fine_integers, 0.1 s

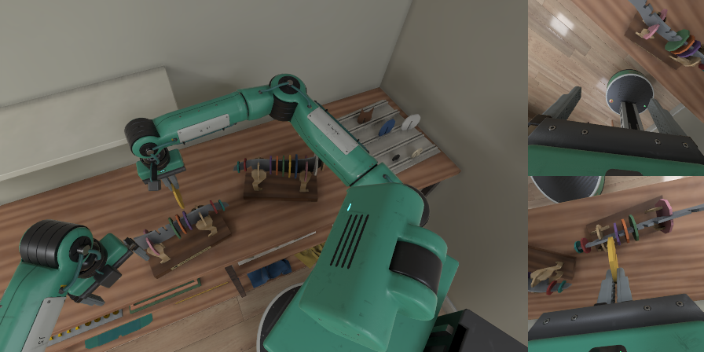R 611 13 322, 0 -1 -100, 49 87 -1, 5. L 477 254 380, -1 0 -100, 0 -100 0, 110. Base. Camera 122 159 994, 37 -41 -83, -78 -62 -4
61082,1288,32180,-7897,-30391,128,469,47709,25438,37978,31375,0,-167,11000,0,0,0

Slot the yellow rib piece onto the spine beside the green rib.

61657,6469,31381,-6555,-30669,27,0,47700,25440,37982,31374,0,-165,11000,-5,-5,-3
